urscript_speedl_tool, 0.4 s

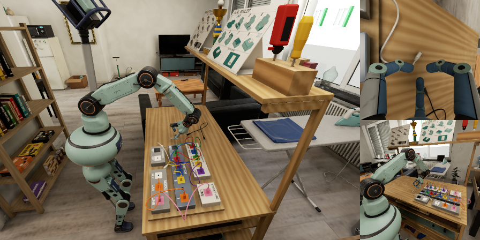R -24 687 995, -45 80 41, 28 -31 91, 29, tips 0 -23 133, 19 11 133, -20 11 132. Base. Camera 1580, 0 50 87, 100 0 0

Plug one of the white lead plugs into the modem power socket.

speedl(in_tool([0.002, -0.001, 0.030, 0.02, 0.01, -0.03]), a=5)
rq_move(202)
set_thumb([0.000, 0.000, 0.000])
set_index([0.000, 0.000, 0.000])
set_middle([0.000, 0.000, 0.000])
set_base([0.000, 0.000, 0.000])
